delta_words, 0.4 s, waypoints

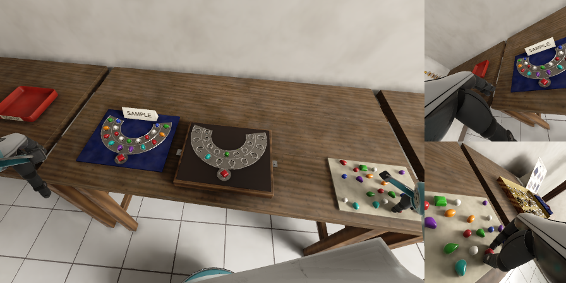R 530 572 199, 1 100 1, 92 -1 38, 3, tips 15 33 125, 16 59 125, 6 44 73. L -371 394 218, -1 100 1, 53 2 -85, 96, tips 15 12 123, 21 -106 124, 4 -106 125. Base. Head -12 53. Camera 593, 0 80 60, 100 0 0

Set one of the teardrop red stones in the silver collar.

R left 2 up 20 away 2 ccw 4 close 3t500503500i500499500m500500500 L right 0 B500500500
